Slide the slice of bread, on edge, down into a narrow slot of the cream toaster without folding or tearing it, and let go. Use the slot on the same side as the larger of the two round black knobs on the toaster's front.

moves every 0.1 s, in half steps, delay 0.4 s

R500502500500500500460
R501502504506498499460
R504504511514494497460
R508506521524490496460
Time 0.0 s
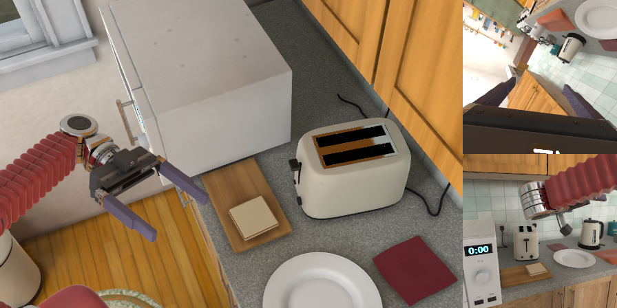C552 R468705373576506436559535573128

R512510530531488494460
R512510534539488493460
R512512534542488494460
R510512535542488494460
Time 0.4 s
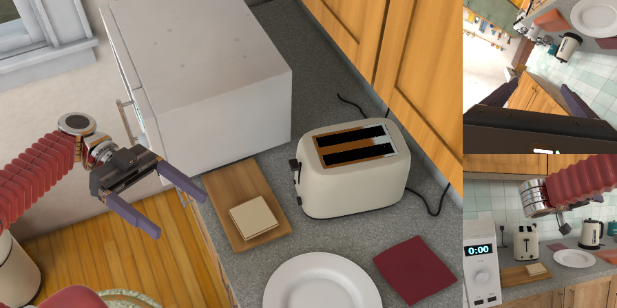C552 R469705374578509438557530577110

R511516537540488497460
R511516539540490499463
R513518538541490501500
R513518538543492500500
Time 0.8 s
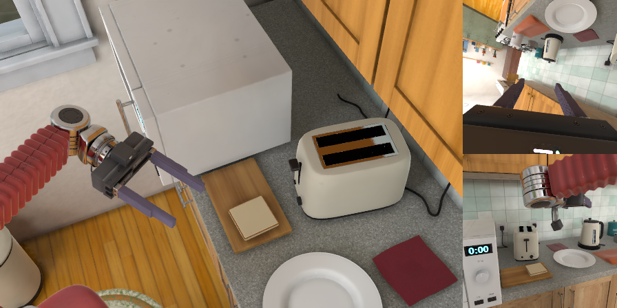C552 R471707381583521449551506586077

R511520539543492500500
R510522541541494503500
R510524541542494505500
R512526541542496505500
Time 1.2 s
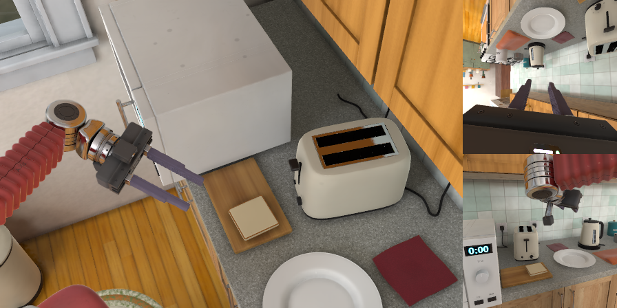C552 R474710388587532462545481587041

R510526541542496507500
R510528543542498508500
R510528541543498510500
R510532541541500511500
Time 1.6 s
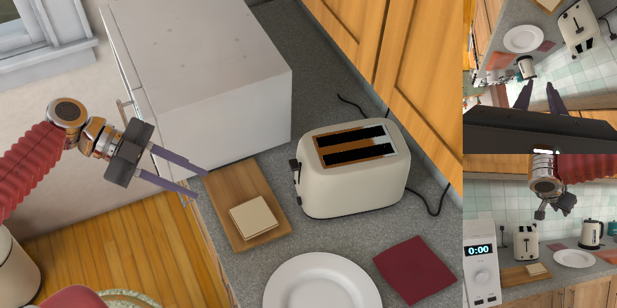C552 R476714396587543476543457579036

R508532541541502513500
R508536543539502515500
R510536541539502515500
R510540541539504515500
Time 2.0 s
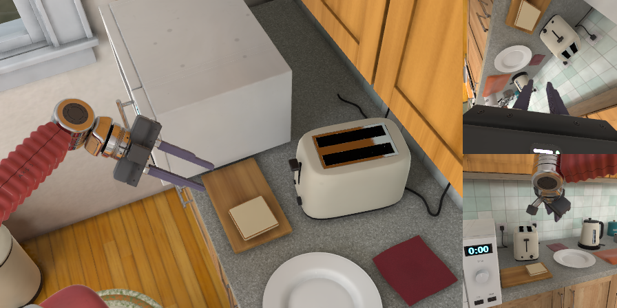C552 R478719405585552491545438565036

R508542541538506517500
R506544542536506520500
R508544541537506522500
R507544539537508522500
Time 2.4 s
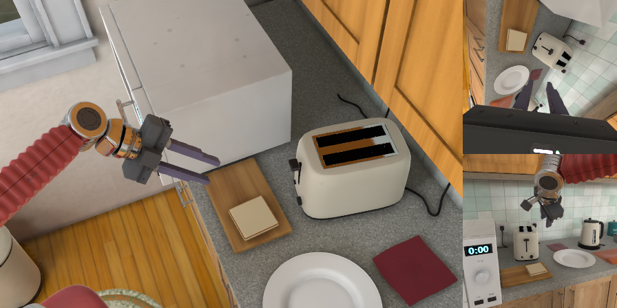C552 R480726413579561505553428545036

R508548541535510524500
R505550540533510524500
R507552537531512525500
R505552536531514527500
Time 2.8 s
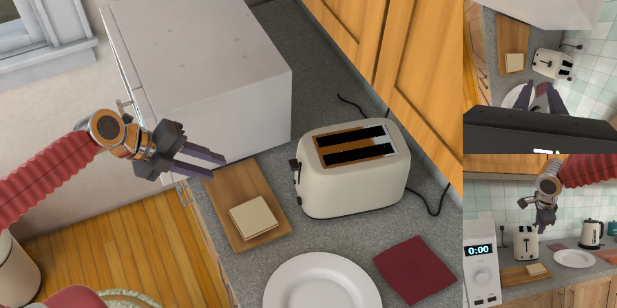C552 R482734421571568518564427523036

R505554538529514527500
R507556535529514527500
R506558533527514527500
R506558531527516527500
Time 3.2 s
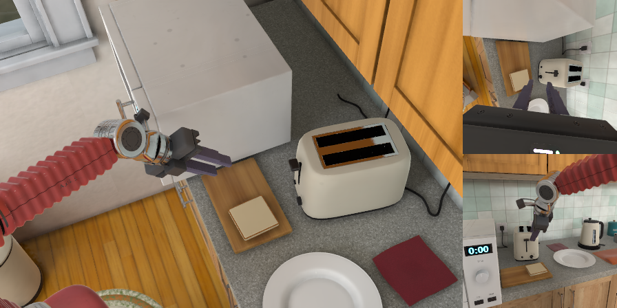C552 R483744429561574529577436502036

R503560530527516527500
R503560528527516527500
R505560526525518528500
R503560526526518530500
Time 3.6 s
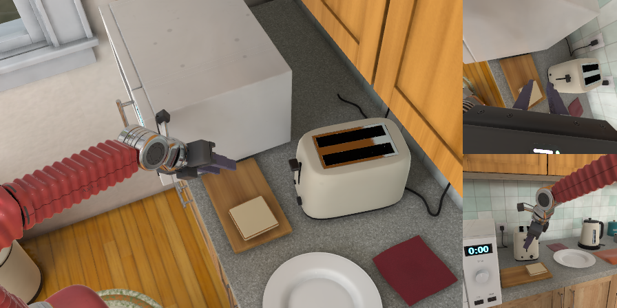C552 R484755436549578538587454482036

R502560522526516530500
R501556518528516529500
R501556516527516527500
R501554514526516530500
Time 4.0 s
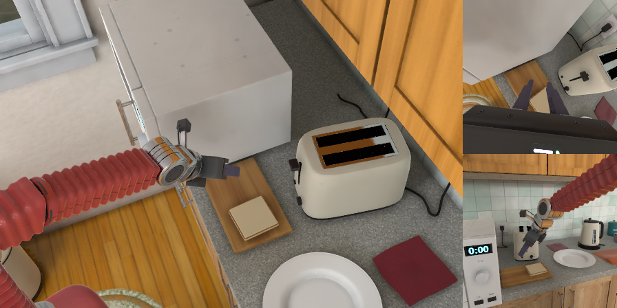C552 R485765441540579546591473467036

R498552513526514530500
R499546508526512530500
R499544506524512530500
R499536504519510527500
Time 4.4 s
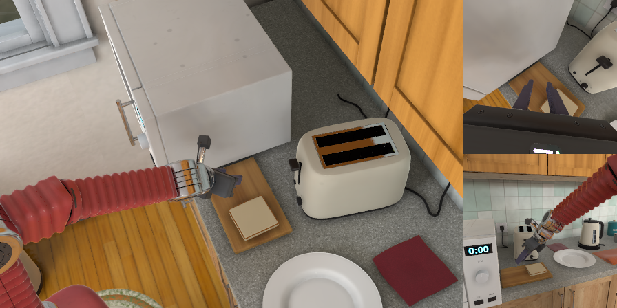C552 R485778446529576558588502453036

R498528502516506519500
R498516500510504510500
hold
R498502500500500502500
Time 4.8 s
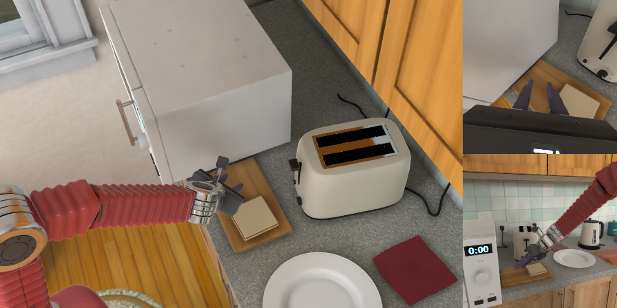C552 R485787448519571568581528448036

hold
hold
hold
hold
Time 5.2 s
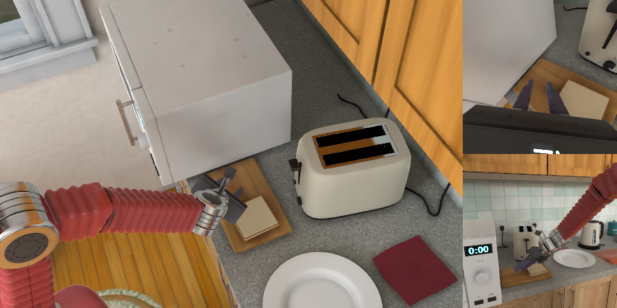C552 R485789448516568572577536448036

hold
hold
R506508497
R511512496
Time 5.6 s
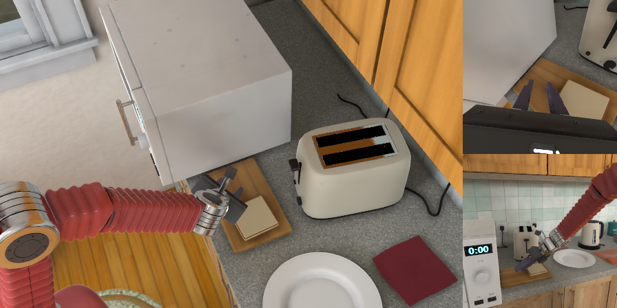C552 R485790448515568571577537448036

R518516489
R522514478
R522510467
R519504462
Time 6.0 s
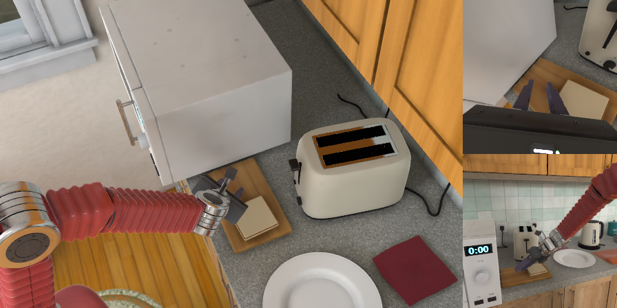C552 R486790448515568571578536448036

R515502461
R514502463
R509504472
R509502480
